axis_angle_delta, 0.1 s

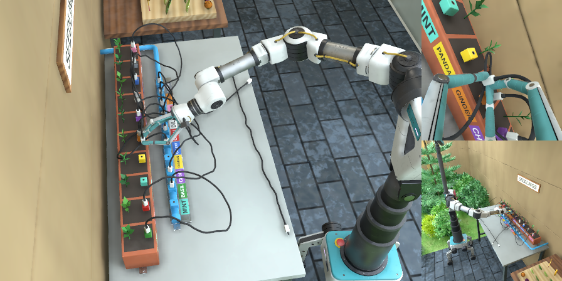R 885 -185 952, 86 31 -41, 50 -71 50, 12, tips 0 -12 198, -10 7 193, -14 3 198. Base. Camera 652 889 2294, -1 -62 -78, -100 1 0

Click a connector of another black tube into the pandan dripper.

position: -0.2 0.3 0.6; gripper: 4.7; thumb: 0.0 3.5 -1.6; index: -1.9 -2.4 -1.6; middle: 4.3 -2.0 -2.3
base: 0.0 0.0 0.0
